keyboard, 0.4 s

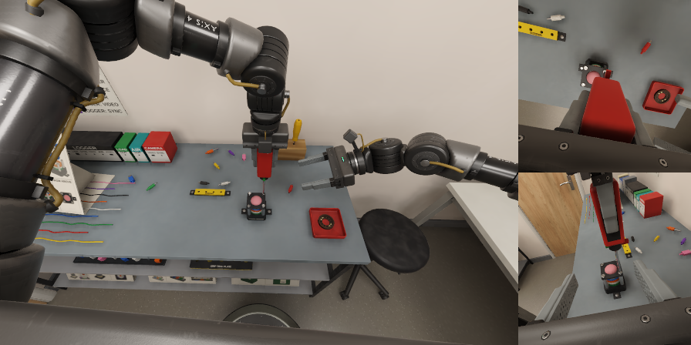R 130 433 362, -93 38 3, 3 0 100, 78. L 15 412 389, 0 100 0, 100 0 -3, 42. Base. Camera 1521, 0 76 65, 100 0 0

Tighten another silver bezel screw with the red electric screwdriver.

L> f4 x10
